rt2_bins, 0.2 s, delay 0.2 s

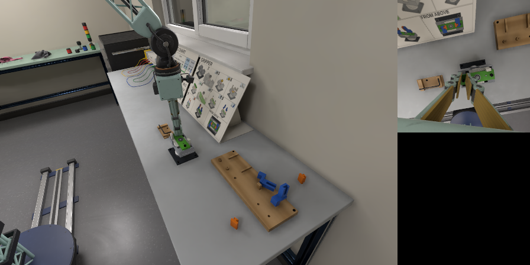R 886 -122 98, 0 1 -100, -32 -95 -1, 14. Base. Camera 695 -780 557, 32 75 -58, 89 -45 -8

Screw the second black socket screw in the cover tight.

0 128 131 127 128 128 192 235 128 128 128
